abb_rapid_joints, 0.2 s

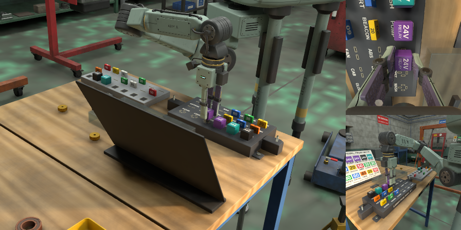R joints 15 112 -69 120 120 -96 -1, 457 289 933, 0 0 -100, 93 37 0, 27. Torso joints 560. Base. Camera 1104 1175 1487, -45 -76 -47, -87 49 5
MoveAbsJ [15.4,111.9,-68.8,120.1,119.6,-95.8,-1.4], vmax, fine, tool0;
g_MoveTo 26.7;
Set_torso [559.8];
Set_base [0.0,0.0,0.0];

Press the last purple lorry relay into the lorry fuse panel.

MoveAbsJ [15.3,110.9,-70.2,121.2,118.1,-94.8,-1.0], vmax, fine, tool0;
g_MoveTo 0.0;
Set_base [0.0,-0.1,0.0];
